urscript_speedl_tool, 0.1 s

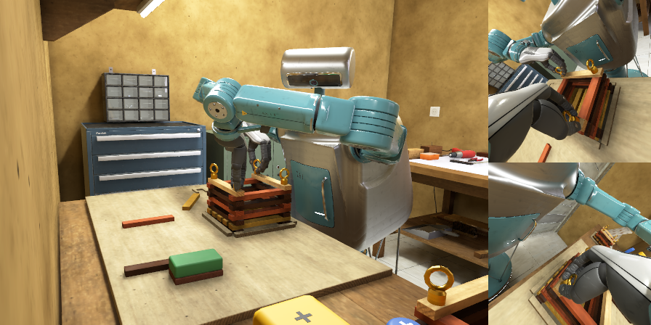R 42 197 1019, 0 100 1, 62 1 -78, 10, tips 16 35 123, 22 59 124, 4 61 124. L -13 198 829, 0 100 0, -11 0 -99, 9, tips 16 -35 124, 22 -60 126, 4 -58 126. Base. Camera 338, 0 18 98, 100 -1 0

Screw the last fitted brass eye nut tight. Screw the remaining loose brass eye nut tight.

speedl(in_tool([0.000, 0.007, -0.004, -0.02, -0.02, 1.40]), a=5) # right
rq_move(255) # right
set_thumb([-0.005, -0.012, 0.009]) # right
set_index([0.006, 0.012, 0.004]) # right
set_middle([-0.004, 0.009, 0.005]) # right
speedl(in_tool([-0.002, -0.008, 0.003, 0.02, 0.00, 1.42]), a=5) # left
rq_move(255) # left
set_thumb([-0.002, 0.013, 0.006]) # left
set_index([0.000, -0.009, 0.004]) # left
set_middle([0.000, 0.000, 0.000]) # left
set_base([0.000, 0.000, 0.00])
